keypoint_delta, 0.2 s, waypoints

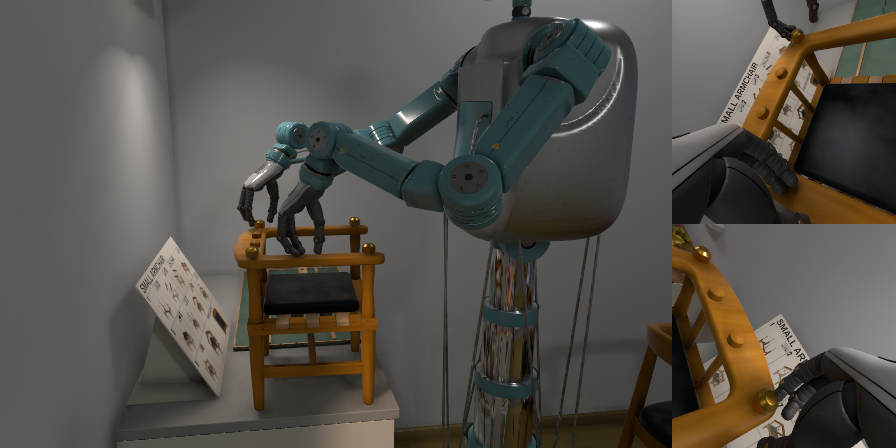R -185 280 1314, 0 100 0, -82 0 -57, 33, tips 15 25 125, 25 77 126, 6 68 125. L -60 283 1043, 19 98 -9, 87 -21 -44, 27, tips 15 -25 124, 23 -66 125, 6 -68 125. Base. Camera 1387, 0 22 98, 100 1 0

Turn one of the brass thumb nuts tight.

R488501465496500497506500503t500500500i499488498m500500500 L500515499520494492495504505t500500500i504478502m500492504 B500500500
